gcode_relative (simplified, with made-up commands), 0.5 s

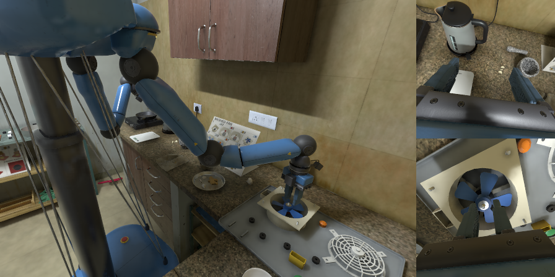R 391 -663 835, 0 -1 -100, -39 -92 1, 29. L 513 339 1021, 70 -12 -71, -16 -99 0, 94. Base. Camera -283 -775 1326, 73 57 -39, 63 -78 3

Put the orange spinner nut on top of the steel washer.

T1 G91 G1 X19.0 Y-54.9 Z37.6 A-2.6 B4.7 C45.7 S35.7
